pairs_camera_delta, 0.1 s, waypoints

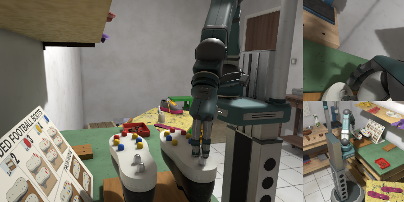R 114 104 480, -2 98 19, -41 17 -90, 23, tips 15 28 125, 24 65 125, 6 66 125. Base. Camera 409, 1 -98 -19

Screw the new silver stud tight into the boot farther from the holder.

position x=-6 y=-9 z=+2 rotation rx=+18.8 ry=-42.1 rz=+9.7 grip=+1 thumb thumb_x=-1 thumb_y=-1 thumb_z=-1 index index_x=+0 index_y=+0 index_z=+0 middle middle_x=+0 middle_y=+0 middle_z=+0 | base forward=+0 left=+0 turn_left=+0.0
